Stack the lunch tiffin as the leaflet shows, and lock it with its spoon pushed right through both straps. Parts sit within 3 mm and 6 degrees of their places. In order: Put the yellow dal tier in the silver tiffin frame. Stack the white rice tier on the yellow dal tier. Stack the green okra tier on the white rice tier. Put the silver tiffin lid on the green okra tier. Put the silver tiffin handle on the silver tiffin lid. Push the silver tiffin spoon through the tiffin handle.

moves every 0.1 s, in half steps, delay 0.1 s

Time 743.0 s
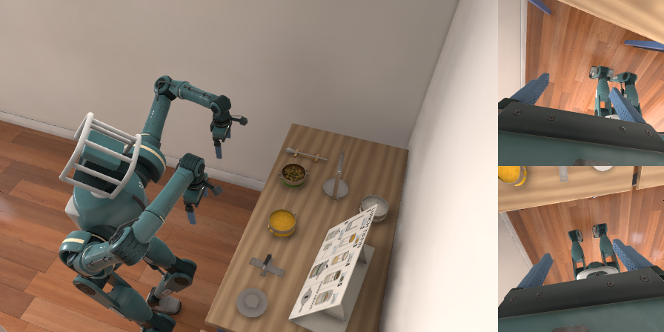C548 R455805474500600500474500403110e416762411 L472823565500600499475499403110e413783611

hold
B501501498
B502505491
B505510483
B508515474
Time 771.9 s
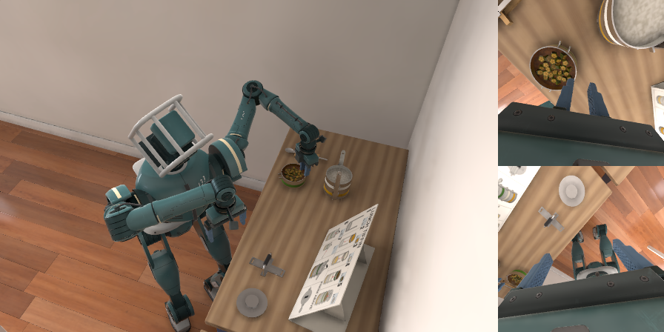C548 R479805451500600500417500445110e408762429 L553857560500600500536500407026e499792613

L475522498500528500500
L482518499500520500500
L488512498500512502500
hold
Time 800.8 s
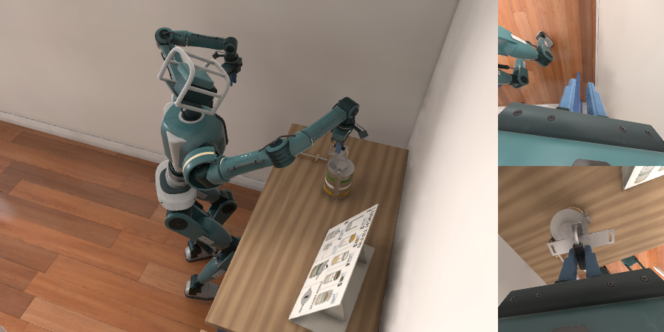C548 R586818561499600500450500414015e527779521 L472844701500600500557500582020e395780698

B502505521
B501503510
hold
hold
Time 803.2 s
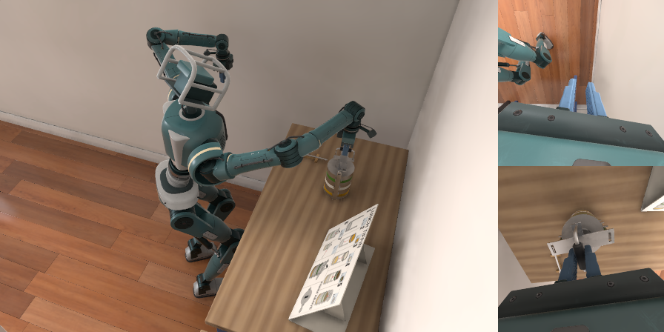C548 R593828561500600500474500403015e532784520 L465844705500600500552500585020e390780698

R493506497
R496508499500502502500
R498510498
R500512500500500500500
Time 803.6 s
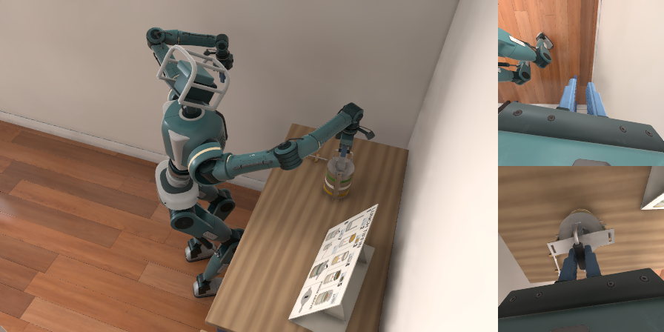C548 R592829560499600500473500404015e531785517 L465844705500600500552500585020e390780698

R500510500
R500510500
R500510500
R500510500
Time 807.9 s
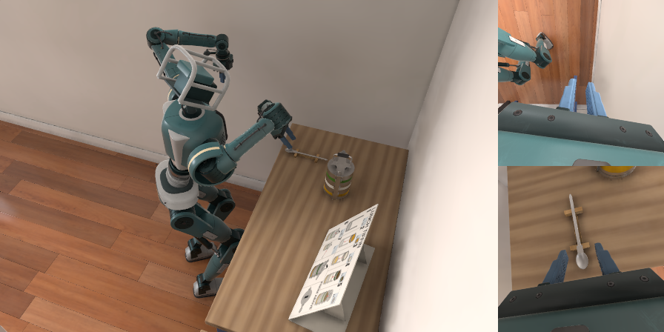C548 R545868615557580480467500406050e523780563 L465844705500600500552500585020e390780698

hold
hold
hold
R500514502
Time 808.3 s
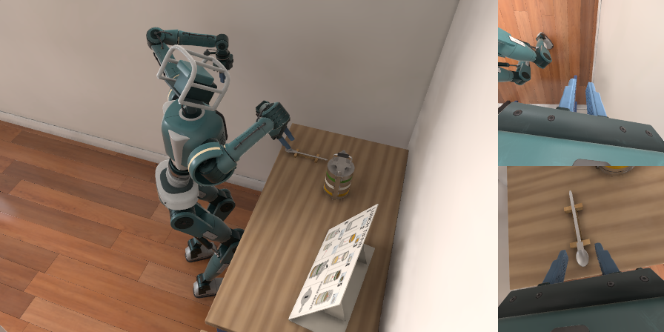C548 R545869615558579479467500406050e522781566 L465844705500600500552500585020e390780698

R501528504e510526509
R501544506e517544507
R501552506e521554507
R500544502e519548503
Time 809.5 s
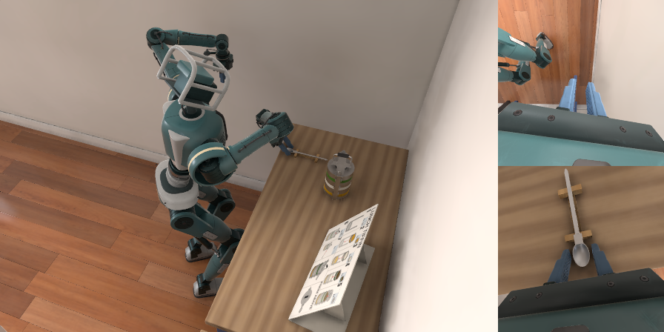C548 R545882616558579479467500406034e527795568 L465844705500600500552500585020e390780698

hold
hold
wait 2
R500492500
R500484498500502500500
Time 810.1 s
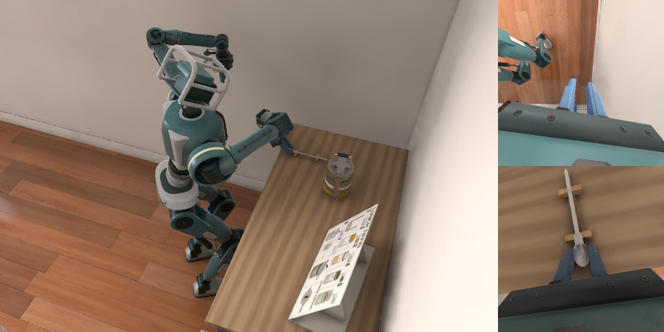C548 R545882616558579479467500406026e527795568 L465844705500600500552500585020e390780698

R499476496500508500500
R497468494500514500500
R497460492500522498500
R496458487500530498500
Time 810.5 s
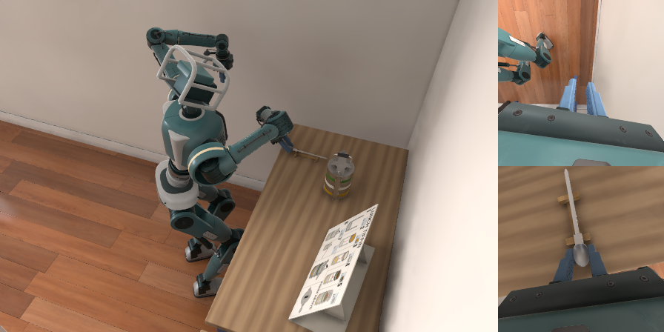C548 R544876615556579475459500409026e526791567 L465844705500600500552500585020e390780698

R495462481500534500500
R494466477500536500500
R492468475500536500500
R491472471500536500500
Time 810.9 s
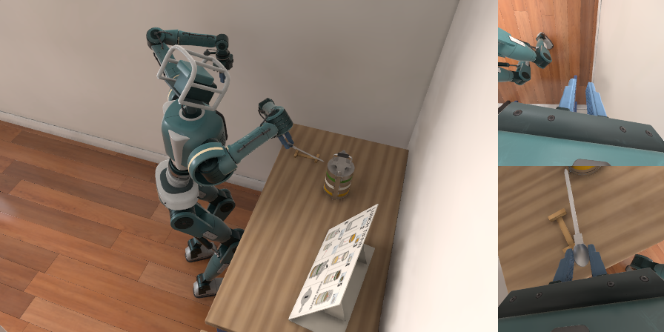C548 R543867611548579461437500423026e526788566 L465844705500600500552500585020e390780698

R491474467500536500500
R488476465498536500500
R488478465498538500500
R488480465500538500500
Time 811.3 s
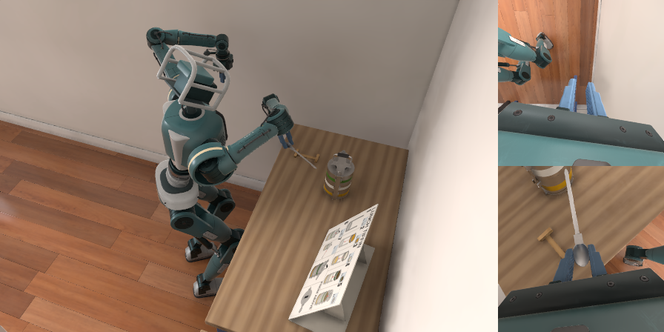C548 R540862604535579449417500443026e526787563 L465844705500600500552500585020e390780698

R490480461500536500500
R487482460500536500500
R487484460500536500500
R487484460498536500500
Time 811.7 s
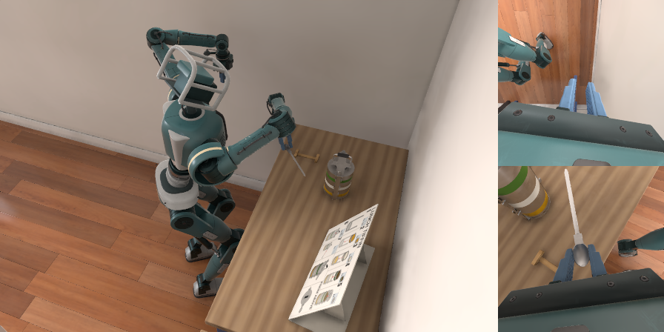C548 R538858596521579442406500466026e528785558 L465844705500600500552500585020e390780698

R487484460498538500500
R487486460500538500500e504486465
R485486458500536500500
R485486458500536502500
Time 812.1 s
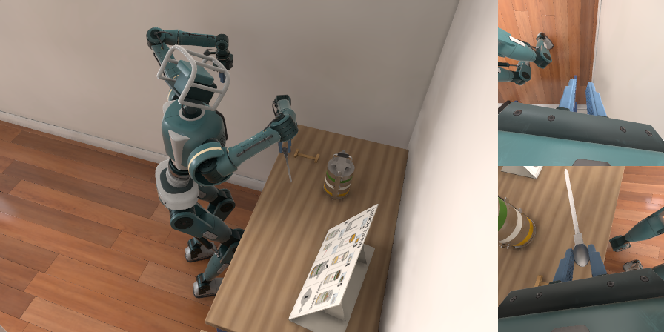C548 R535854586502579439400500498026e530782548 L465844705500600500552500585020e390780698

R487488458500536502500
R487490456498536500500
R485490456498536500500
R485490456500536500500
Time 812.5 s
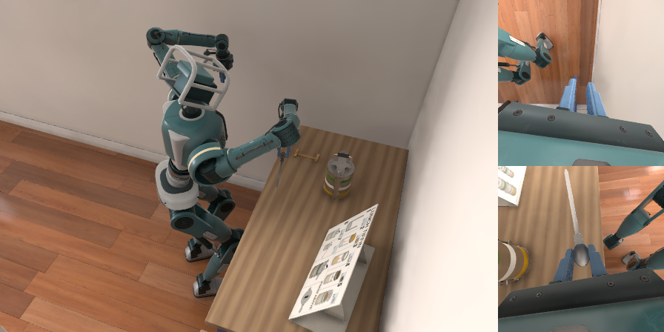C548 R532852576484579440403500526026e531781538 L465844705500600500552500585020e390780698

R485490456500538500500
R487490456500538500500
R487490458500536500500e491490445
R487490458500536502500e489490443
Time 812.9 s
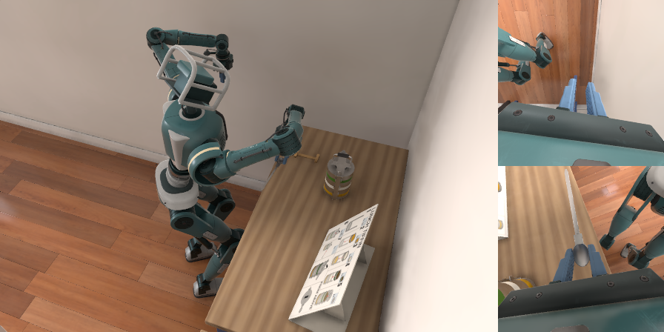C548 R529850567470579447413500550026e530780527 L465844705500600500552500585020e390780698

R489492457500536502500
R491494457498536500500
R491494459498536500500
R493492459500536500500
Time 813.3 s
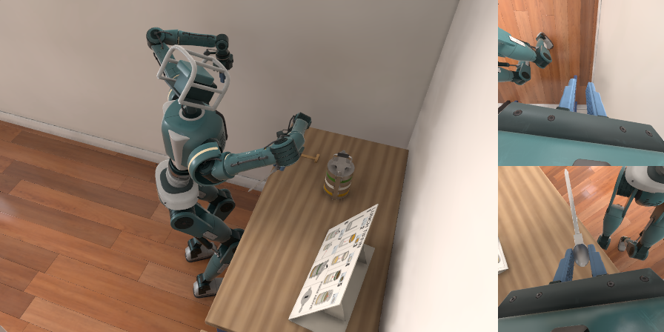C548 R526848558456579457431500572026e528779514 L465844705500600500552500585020e390780698

R495492460500536500500
R498494462500536500500
R498494462500536502500
R500494464500536502500e477526435
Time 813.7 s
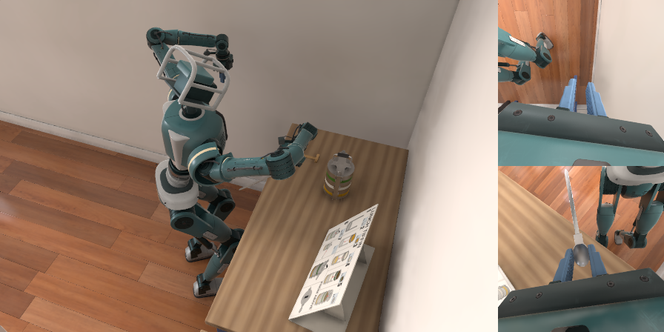C548 R525846548444579474457499590026e522781496 L465844705500600500552500585020e390780698

R502494463498536500500e476530439
R506496463498536500500e474534439
R506496464500536500500e472538442
R509496466500536500500e469534446
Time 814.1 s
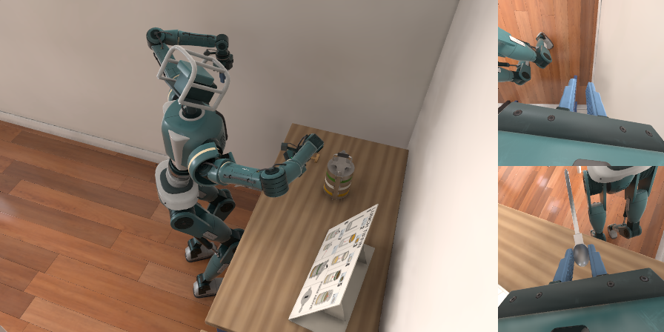C548 R526845540439579491484500599026e516789482 L465844705500600500552500585020e390780698

R511494468500536500500e470532454
R511496468500536500500e470538456
R513498467500536500500e467534459
R515498467500536502500e468530465
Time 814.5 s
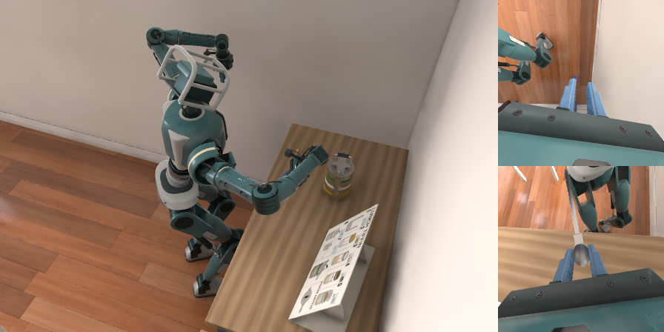C548 R528844532439579508513499599026e508796472 L465844705500600500552500585020e390780698

R517496469500536502500e470532468
R519496470498536500500e473538472
R521498470498536500500e471534474
R523498470500536500500e472524478
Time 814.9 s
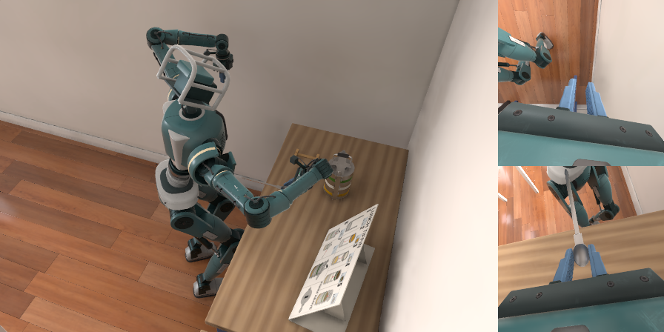C548 R531844526443579523537500593026e503802467 L465844705500600500552500585020e390780698

R524498472500536500500
R526498471500536500500
R528498473500536500500
R528500473500536500500
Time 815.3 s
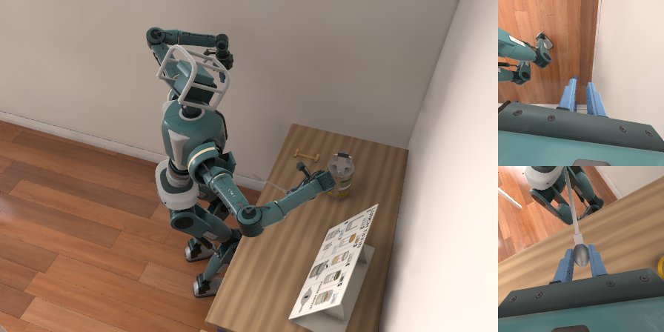C548 R538843519453579540564500577026e496809462 L465844705500600500552500585020e390780698

R530500473500536500500
R532498472500538500500
R534498472500538500500
R536500474500536500500
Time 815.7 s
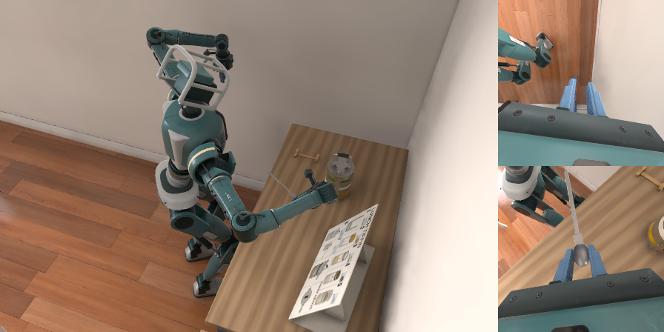C548 R544843513464579551582500558026e493812460 L465844705500600500552500585020e390780698

R536500474500536500500
R538502473500536500500
R540502473500536500500
R540500475500536500500
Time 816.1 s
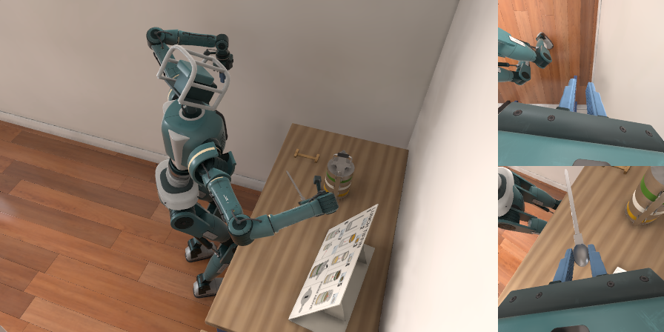C548 R553843506482579559596500530026e490814459 L465844705500600500552500585020e390780698

R540500475500538500500
R542502475500538500500
R544502474500536500500
R544502474500536500500
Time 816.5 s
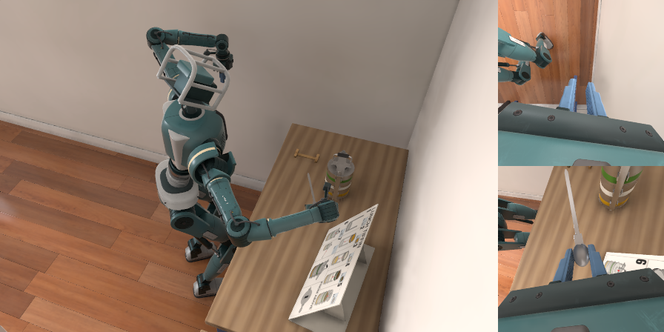C548 R562844501499579562600500501026e489815459 L465844705500600500552500585020e390780698

R541502477500532500500
R535502480500528500500
R526500488500520500500
R515500493500512498500
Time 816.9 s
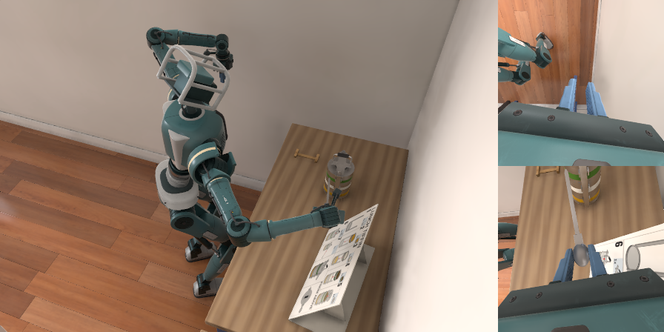C548 R571844496514579560597500478026e490815459 L465844705500600500552500585020e390780698

R508500497500506498500
hold
hold
hold
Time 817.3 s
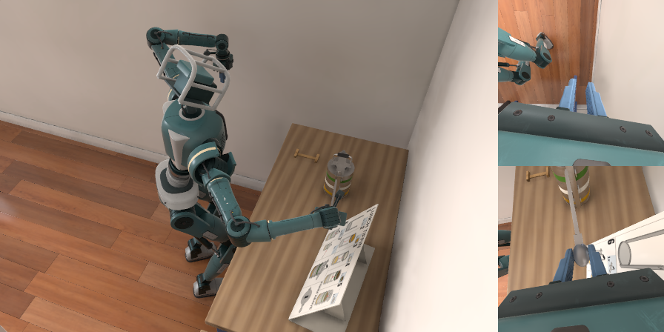C548 R573844495517579560597499474026e489815459 L465844705500600500552500585020e390780698

R505498507
R512498514
R513498518500502502500
R511500520
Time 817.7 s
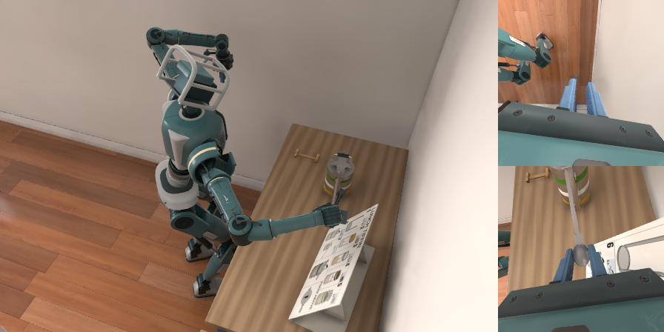C548 R575844498516579559596500473026e491814459 L465844705500600500552500585020e390780698

R507502519500500500500
R505504517
R505504517
R505502517
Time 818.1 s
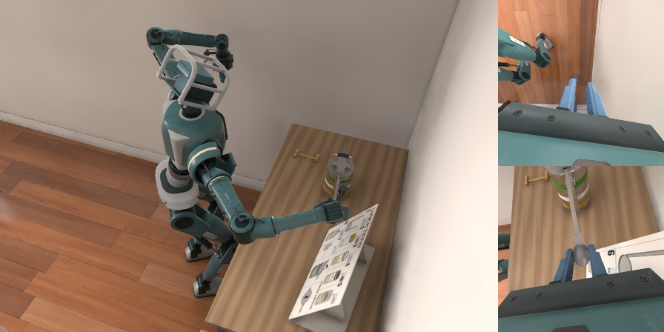C548 R576845502516579559596500473026e493812460 L465844705500600500552500585020e390780698

R505500517
R505500517
hold
hold
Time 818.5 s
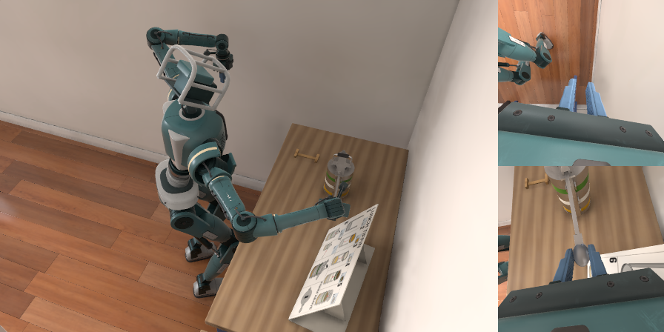C548 R577845505516579559596500473026e494812461 L465844705500600500552500585020e390780698

R500498500
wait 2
R500500500
R501500506
R505500515
